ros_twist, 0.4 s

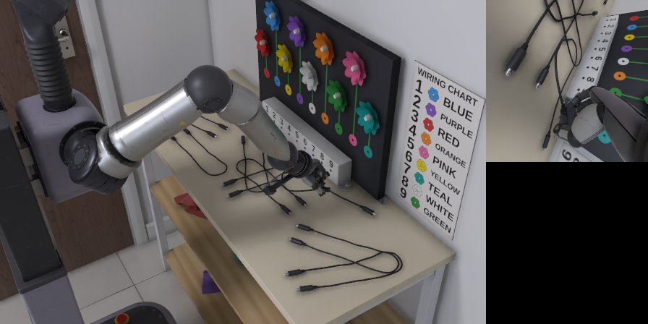R 574 -252 53, 42 -49 -76, 57 80 -19, 2, tips 16 27 90, 16 48 91, 5 37 53, -9 36 46. Base. Camera -104 -1130 1013, 36 70 -62, 87 -50 -6

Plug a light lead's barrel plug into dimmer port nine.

twist: {linear: {x: -0.037, y: 0.124, z: -0.003}, angular: {x: -0.31, y: 0.11, z: 1.04}}
gripper: {position: 0.000}
thumb: {thumb_x: 0.000, thumb_y: 0.006, thumb_z: -0.003}
index: {index_x: 0.000, index_y: -0.005, index_z: -0.002}
middle: {middle_x: 0.000, middle_y: 0.000, middle_z: 0.000}
ring: {ring_x: 0.000, ring_y: 0.000, ring_z: 0.000}
cmd_vel: {linear: {x: 0.000, y: 0.000}, angular: {z: 0.000}}
